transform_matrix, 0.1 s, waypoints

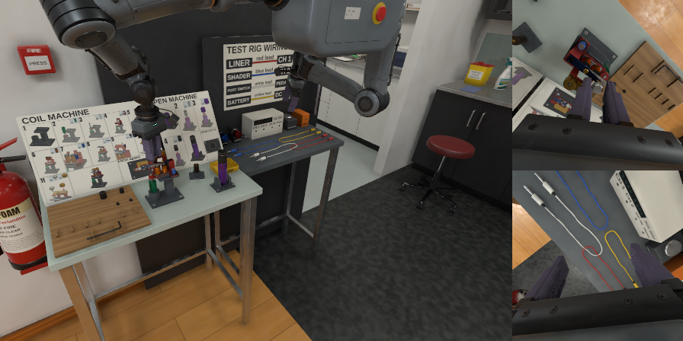R 391 -218 1098, 19 8 -98, 91 -40 14, 94. L 274 433 1061, 0 0 -100, -49 87 0, 21. Base. Camera -601 650 1523, 70 -50 -51, -56 -83 5
right matrix: 0.381 0.906 0.187 0.391 0.913 -0.400 0.077 -0.218 0.144 0.141 -0.979 1.098; gripper: 0.094
left matrix: -0.874 -0.486 0.002 0.274 -0.486 0.874 -0.002 0.433 0.000 -0.003 -1.000 1.061; gripper: 0.021
base: 0.000 0.000 0.000

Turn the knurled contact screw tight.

right matrix: 0.381 0.906 0.187 0.390 0.913 -0.400 0.077 -0.218 0.144 0.141 -0.979 1.098
left gripper: 0.000
